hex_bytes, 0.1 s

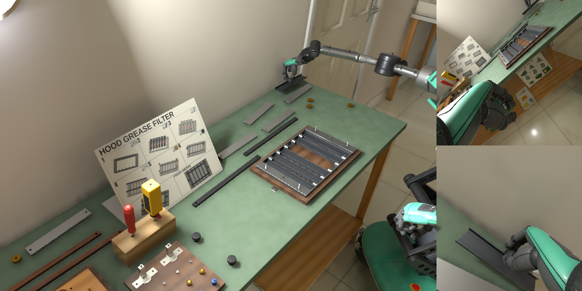R 369 932 1716, 0 100 1, -73 -1 68, 0, tips 15 40 124, 24 54 125, 6 53 125, -9 40 59, -21 40 53. L 541 836 675, 0 100 -1, 66 0 -75, 8, tips 15 -35 124, 24 -58 125, 6 -59 125, -10 -40 66, -22 -39 59. Base. Camera 991, 1 62 78, 100 -1 0

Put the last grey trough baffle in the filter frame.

8C670C79480480D6EFFFF800800800800800800800800800800800800800800800800800800800800800E9C800800800800800800800800800800800800800800800800800800
